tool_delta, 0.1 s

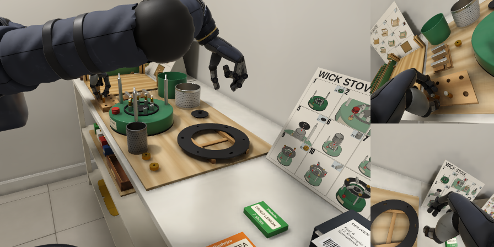R 114 253 770, -1 100 0, 100 1 3, 29, tips 15 24 125, 24 69 125, 6 69 126, -10 40 66, -21 39 60. L -342 426 1147, 1 100 1, -65 1 -76, 17, tips 15 -31 124, 24 -62 126, 7 -62 126, -10 -40 66, -21 -39 60. Base. Camera 479, 1 43 90, 100 -2 0

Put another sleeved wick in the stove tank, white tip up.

R500500500500500500499t500500500i500500500m500499500r500500500l500500500 L500500500500500500490t500496500i500506500m500506500r500500499l500500500 B500500500
